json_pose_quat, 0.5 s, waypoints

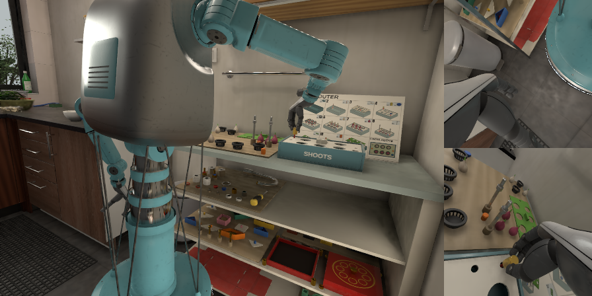R 569 -272 871, -4 -5 -100, 54 84 -6, 13, tips 15 31 125, 24 60 125, 6 58 125. L 28 340 444, -54 17 -83, -84 -1 54, 96, tips 15 12 123, 21 -106 124, 4 -106 125. Base. Camera -438 -659 1007, 76 61 -23, 63 -78 4
{"right": {"position": [0.569, -0.272, 0.871], "rotation": [0.010, -0.283, -0.959, 0.030], "gripper": 0.013, "thumb": [0.015, 0.031, 0.125], "index": [0.024, 0.060, 0.125], "middle": [0.006, 0.058, 0.125]}, "left": {"position": [0.028, 0.340, 0.444], "rotation": [0.142, 0.663, -0.689, -0.258], "gripper": 0.096, "thumb": [0.015, 0.012, 0.123], "index": [0.021, -0.106, 0.124], "middle": [0.004, -0.106, 0.125]}, "base": [0.000, 0.000, 0.000]}

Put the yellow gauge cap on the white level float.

{"right": {"position": [0.568, -0.271, 0.858], "gripper": 0.001, "thumb": [0.014, 0.038, 0.123], "index": [0.023, 0.056, 0.124], "middle": [0.006, 0.055, 0.124]}}
